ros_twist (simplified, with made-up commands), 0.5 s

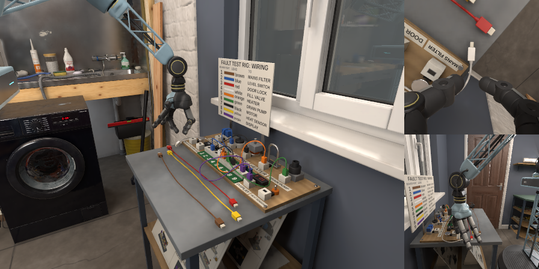R 716 281 68, 0 0 -100, -61 79 0, 20, tips 0 -23 176, 30 123 159, 0 20 178, -30 119 162. Base. Camera 354 -707 447, 40 84 -36, 90 -44 -2

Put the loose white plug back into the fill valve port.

twist: {linear: {x: -0.033, y: -0.026, z: -0.036}, angular: {x: 0.00, y: 0.00, z: -0.11}}
gripper: {position: 0.019}
thumb: {thumb_x: 0.000, thumb_y: 0.002, thumb_z: -0.001}
index: {index_x: 0.000, index_y: 0.000, index_z: 0.000}
middle: {middle_x: 0.000, middle_y: 0.000, middle_z: 0.000}
ring: {ring_x: 0.000, ring_y: 0.000, ring_z: 0.000}
cmd_vel: {linear: {x: 0.000, y: 0.000}, angular: {z: 0.000}}
